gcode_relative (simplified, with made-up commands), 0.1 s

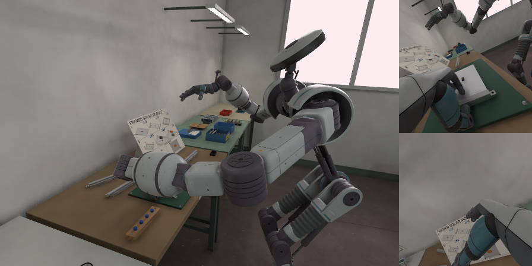R 609 -338 1165, 49 76 -43, 82 -57 -9, 119, tips 21 -14 152, 30 130 154, 6 130 155. L 715 181 815, -20 -17 -96, 24 95 -22, 17, tips 24 -32 133, 26 -84 135, 8 -54 93. Camera 549 1076 1385, 0 -95 -30, -100 -1 4

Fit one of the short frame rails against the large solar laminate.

T2 G91 G1 X0.4 Y0.5 Z3.0 A0.0 B0.0 C0.0 S17.2
